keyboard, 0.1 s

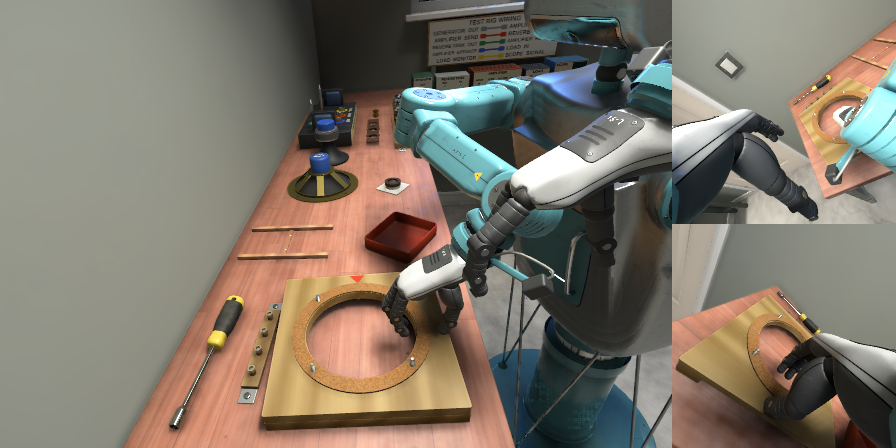R 87 421 372, -1 100 2, -99 -1 10, 40, tips 15 19 124, 21 74 126, 4 74 125. L 160 220 255, 0 100 0, 99 0 10, 96, tips 15 12 123, 21 -106 124, 4 -106 125. Base. Camera 1310, -5 53 85, 100 10 0

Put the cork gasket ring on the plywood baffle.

R> r15 w1 z25 thumb 0 -6 0 index 0 5 0 middle 0 5 0
